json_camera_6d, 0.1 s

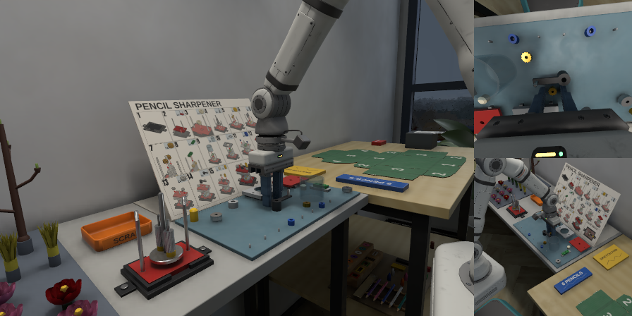R 84 98 663, 4 98 19, -71 16 -69, 29. Camera 245, -5 -98 -19
{"arm": {"position": [0.084, 0.098, 0.663], "rotation": [0.703, 0.107, -0.703, -0.710, 0.162, -0.685], "gripper": 0.029}}

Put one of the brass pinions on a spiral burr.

{"arm": {"position": [0.084, 0.098, 0.663], "rotation": [0.703, 0.107, -0.703, -0.710, 0.162, -0.685], "gripper": 0.002}}
